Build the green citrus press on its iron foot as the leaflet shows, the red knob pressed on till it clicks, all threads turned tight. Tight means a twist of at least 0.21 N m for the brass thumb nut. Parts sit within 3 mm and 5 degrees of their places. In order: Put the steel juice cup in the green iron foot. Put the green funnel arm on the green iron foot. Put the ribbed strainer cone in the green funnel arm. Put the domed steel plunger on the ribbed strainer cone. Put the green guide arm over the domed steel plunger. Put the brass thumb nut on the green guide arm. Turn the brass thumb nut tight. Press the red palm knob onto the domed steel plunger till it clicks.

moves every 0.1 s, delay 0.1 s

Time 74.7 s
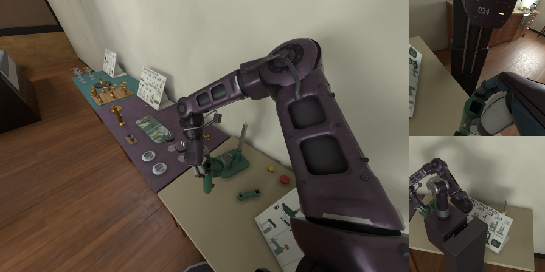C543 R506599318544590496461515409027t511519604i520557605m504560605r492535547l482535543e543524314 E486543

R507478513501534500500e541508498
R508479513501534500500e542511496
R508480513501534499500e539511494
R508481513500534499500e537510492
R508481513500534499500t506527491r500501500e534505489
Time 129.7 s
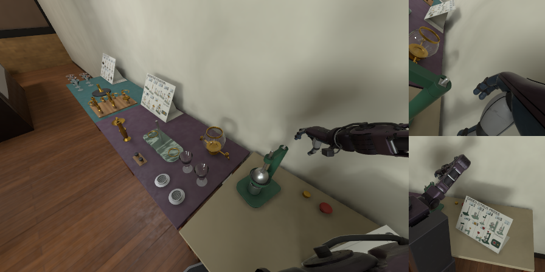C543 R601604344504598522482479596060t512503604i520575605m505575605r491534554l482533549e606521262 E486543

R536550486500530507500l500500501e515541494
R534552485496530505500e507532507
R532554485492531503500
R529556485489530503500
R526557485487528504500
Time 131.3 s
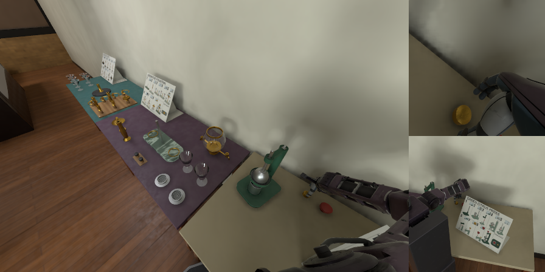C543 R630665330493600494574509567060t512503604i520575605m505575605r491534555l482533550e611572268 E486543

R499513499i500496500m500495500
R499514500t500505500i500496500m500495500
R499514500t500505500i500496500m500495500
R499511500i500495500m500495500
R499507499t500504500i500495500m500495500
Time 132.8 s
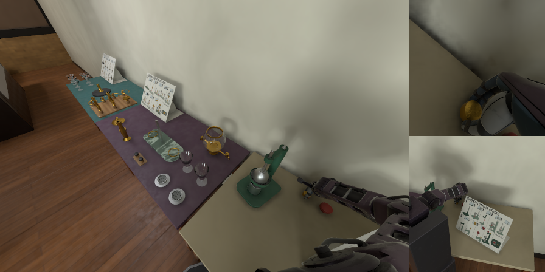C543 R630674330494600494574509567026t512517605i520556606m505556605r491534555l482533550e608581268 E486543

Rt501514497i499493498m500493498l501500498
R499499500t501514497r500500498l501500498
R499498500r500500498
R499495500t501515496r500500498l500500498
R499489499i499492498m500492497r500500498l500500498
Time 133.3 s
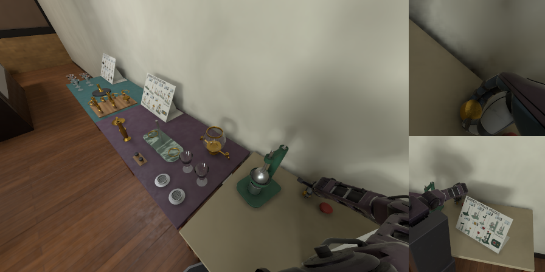C543 R630674330494600494574509567024t513519604i520556605m505555606r491534551l483533547e608581268 E486543

R499482499r500500498
R497468500500495500500t501515497r500501498l500501498
R495455502500489500500t501517496m499491497r500501498
R491444506500480500500t501518495i499491497m499490496
R486440508500473500500r500501499l500501499
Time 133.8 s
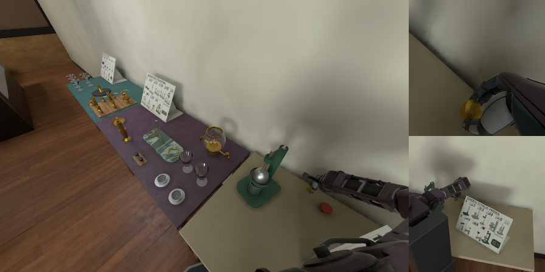C543 R629659330495600494566508574024t513519604i520556605m505555606r492534548l482534544e612569267 E486543

R482441510500469500500m500491496r500501499
R480447510499468501500e499457497
R482459510500473501500e498471498
R485469508500479500500
R486476506500482500500
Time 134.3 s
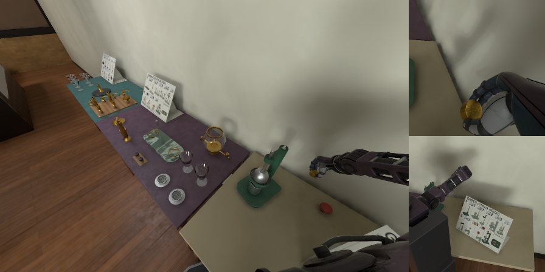C543 R621634335498600492523509597024t512519604i520556605m505555605r492535547l482535543e613545266 E486543

R486476506500482500500
R481470508500477501500
R475464510500471501500
R469460511500467501500
R466460512500466500500
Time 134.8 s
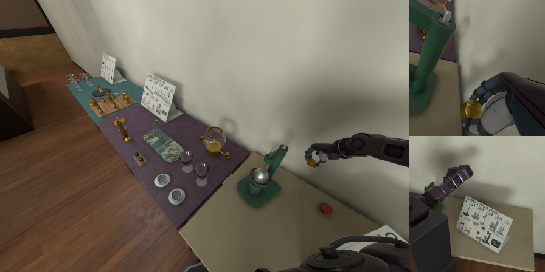C543 R612619340502600491483509598024t512519604i520556605m505555605r492535547l482535543e613541263 E486543

R462460513500467500500
R458462513500468500500
R455466511500470500500
R454473509500474500500
R461487506500481500500
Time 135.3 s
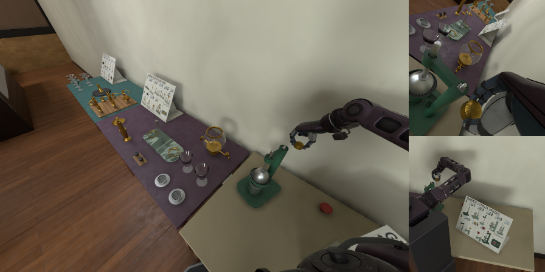C543 R592600346506600494433509574024t512519604i520556605m505555605r492535547l482535543e614550266 E486543

R469499504500487500500
R483503502500493500500
R493501500
R498500499500500501500
hold
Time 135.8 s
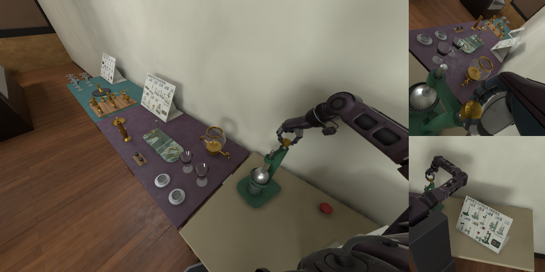C543 R582599347507600495422509561024t512519604i520556605m505555605r492535547l482535543e611561272 E486543

hold
R500500499501500499500
R500500498502500499500
R501500498503500499500
R501501498503500499500
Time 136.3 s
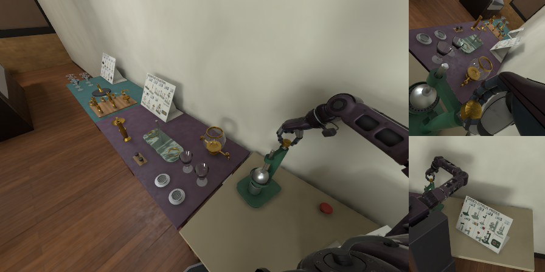C543 R582599347507600497422508562024t512519604i520556605m505555605r492535547l482535543e612559272 E486543

R500503498
R499505498501500500500
R499505499
R499504500
R499502500
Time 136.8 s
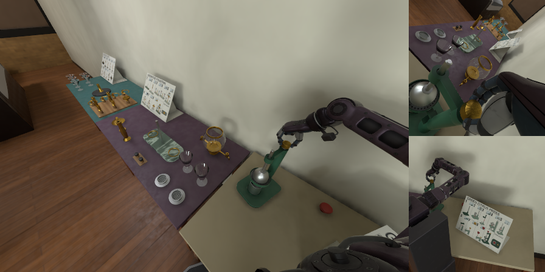C543 R583602347508600499422507562024t512519604i520556605m505555605r492535547l482535543e613557270 E486543

hold
hold
hold
R499501499
R499503500
R499503500
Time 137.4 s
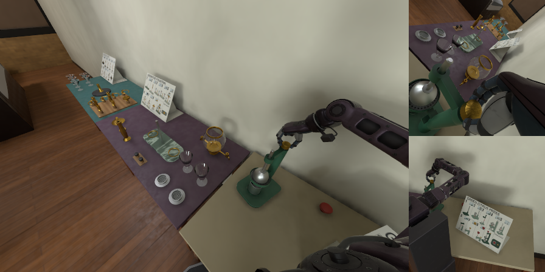C543 R583603347508600499422507562024t512520604i520556605m505555605r492535547l482535543e613557270 E486543

R499502500500502500500
R499502499500510500500
R500501500499519500500
R500501500499528500500t503518495r500501499
R500501499500534500500
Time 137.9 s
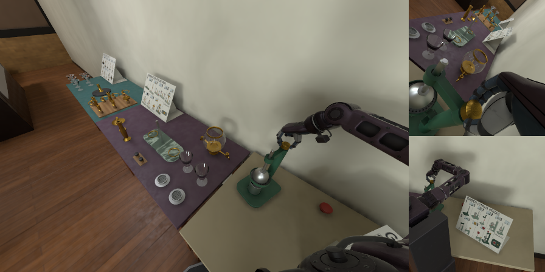C543 R583603347507600497434507575024t512520604i520556605m505555605r492535547l482535543e613554269 E486543

R500500499500537500500
R500500499500538500500
R499500499500539500500
R499500499500540499500
R499500499500540499500
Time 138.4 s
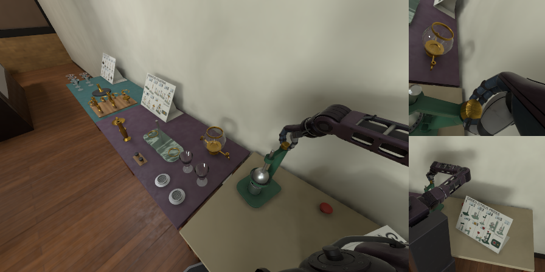C543 R584603346504600493494507600024t512520604i521556605m505555605r492536547l482535543e614549266 E486543

R499499498500536500500
R499499498501526500500
R499499499500516500500
R498499499500510499500e498504507
R499500499500508499500e499495505
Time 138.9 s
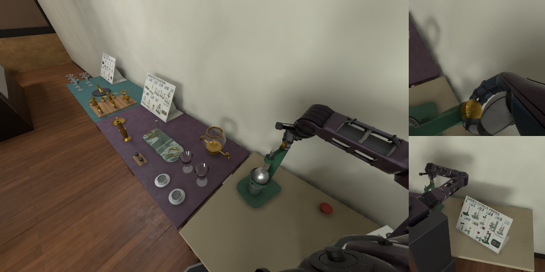C543 R584603346501600492540507591024t512520604i520556605m505555605r492536547l482535543e612560271 E486543

R499499499500505500500
hold
hold
R499500499t503513497i498492498m500493497
Rt501505499i499497499m500497499
Rt500499500i500501500m500501500
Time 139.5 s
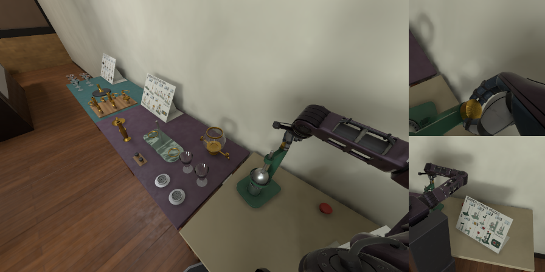C543 R584604346500600492546507589024t512520604i520556605m505555605r492536547l482535543e611560272 E486543

Rt500497500i501503500m500503500
Rt500495500i500505500m500505500
hold
Rt500499500m500505500r500500501l500500501
R499499499m500503500r500499503l500499503
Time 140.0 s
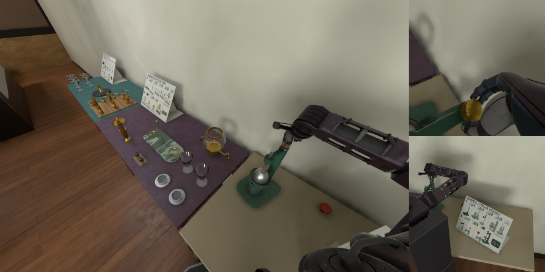C543 R584604346500600492546507589034t512515604i520561605m505560605r492536547l482535543e611560272 E486543

R499499499500498500500i500501500r500497504
R499499500500490502500r500498505l501499504
R499499500499480504500r500499503l500500503
R498499500499466504500
R498499500500455502500r500500502l500500501
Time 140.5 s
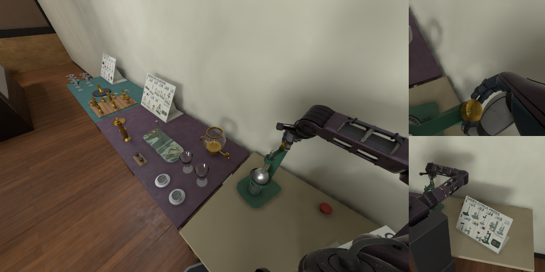C543 R584604346499600491533508594035t513516604i520563605m505563605r492534552l482533547e613557270 E486543

R498499500500450501500l500500501
R498499501500449501500r500500502
R498499501501449501500r500500502l501499502
R498499501501449500500
R498499500501449500500
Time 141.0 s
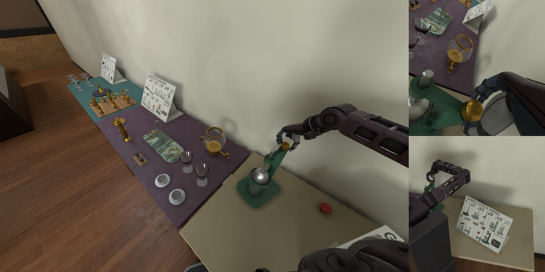C543 R583604346504600492450509586035t513516604i520563605m505563605r492534555l482533549e613554268 E486543

R497500499500451500500e488526527
R497499499500462500500
R497499499500475500500e491509518
R498500499500482499500e495496511
R499500499500489499500
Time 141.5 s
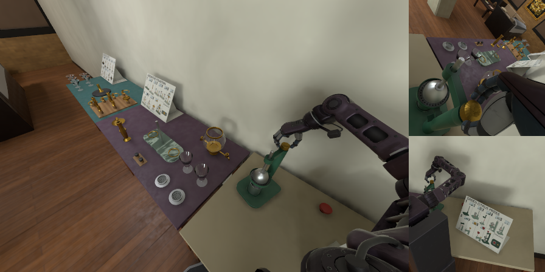C543 R583604346508600497406508532035t513516604i520563605m505563605r492534556l482533550e609563277 E486543

R500499499
hold
hold
Rt500504500i500496500m500495499
Rm500495499
Rt500504500i500496500m500495500
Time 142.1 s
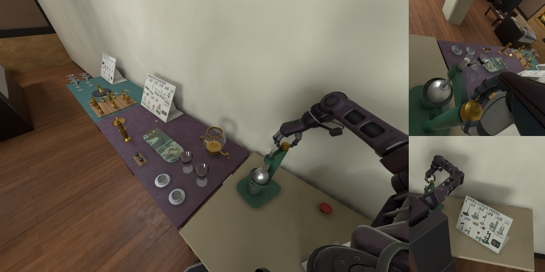C543 R583604347509600498403509523032t513517604i520561605m505561605r492534556l482533550e608561279 E486543

R499499499t500499500i500496500m500496500
Rt500498500i500496500m500496500
Ri500495500m500501500
Rt501506499i499498499m500498499r500500499l500500499
Rt501514497i499496498m500495498r500500498l500500498
Rt501517497i499494498m500493498r500500497
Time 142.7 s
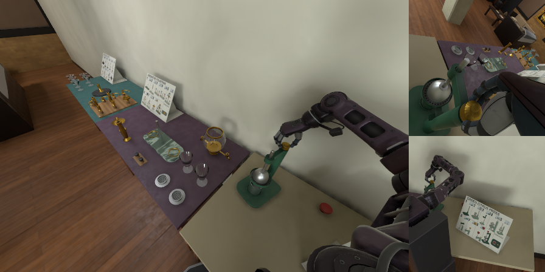C543 R583603346509600498403509523028t513516604i520556605m505557605r492534556l482533550e608561279 E486543

Rt501512498i499494499m500495499l501500498
R499499499500504500500m500494498r500500498l501500498
R499499500500513500500r500500498
R499500500500525500500r500500498l500500498
R500500499500538500500
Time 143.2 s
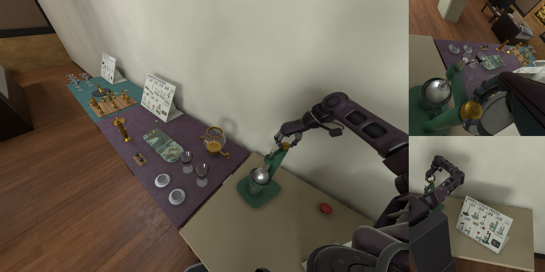C543 R583603347508600497405509530025t512519604i520557605m505557605r492533552l483533547e609561278 E486543

R500500499500547500500t502512497i499494498r500500498l500500498
R500500499500550500500t503514497i499493498m500494498r500500498
R500500499500551500500t503515497i499492498m500493498r500500498l500501498
R500500499500551500500t503516496
R499500498500551500500m499492497r499501499
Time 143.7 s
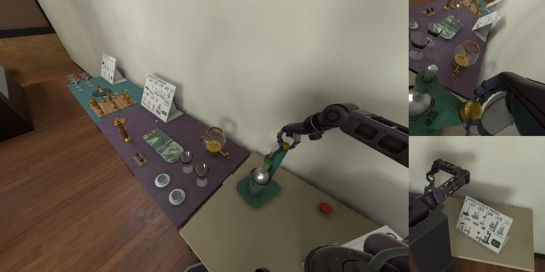C543 R583604347504600492455509589024t511520604i520557605m505556605r492533549l482533544e613554267 E486543

R499500498500551500500t504515496l500501499
R499500499500548499500
R499500499500539499500
R499499499500527499500i498491497r500501499l500501499
R499499499500513500500
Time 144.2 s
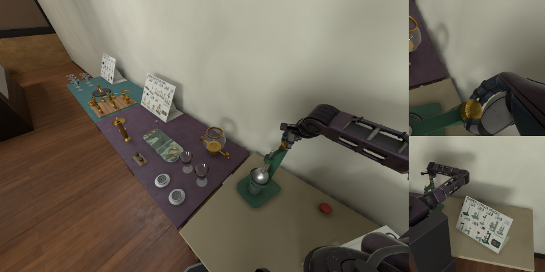C543 R583604346497600492535509593024t511521604i520557605m504556604r491534548l482534543e612556270 E486543

R499499499500505500500
Rt504513497i499492498m500494498r500501499
Rt504509498i499493499m501496499
Rt503508498i499494499r500501500
Rt501503499i499497499m500498499
R498500500t499500500i500500499m499500500r500499500
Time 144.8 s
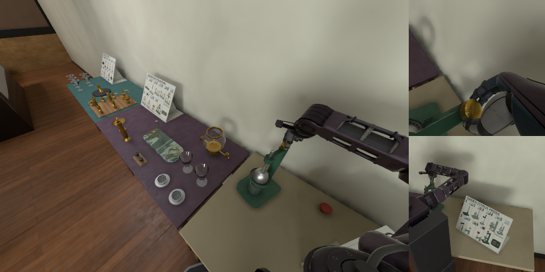C543 R584603346496600492546509588025t512520604i520557605m505556605r492536547l482535542e612557271 E486543

Rt500498500i500503500m499503500r500499500
Rt500496500i500504500m500504500
hold
Rt500498500
Ri500501500m500502500r500498502l501498502
